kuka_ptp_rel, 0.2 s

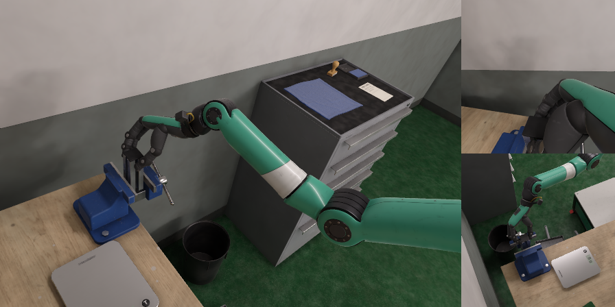R joints -14 46 62 21 -62 25, 873 328 1061, 0 61 -79, 100 0 0, 33, tips 22 28 153, 30 82 154, 6 82 154. Camera 273 660 1691, 49 -59 -64, -64 -74 18

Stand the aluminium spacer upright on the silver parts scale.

PTP_REL {A1 0.01, A2 1.18, A3 2.08, A4 -0.57, A5 -3.04, A6 1.30}
GRIP(18.4)
SET_thumb({thumb_x 0.0, thumb_y 1.0, thumb_z 0.6})
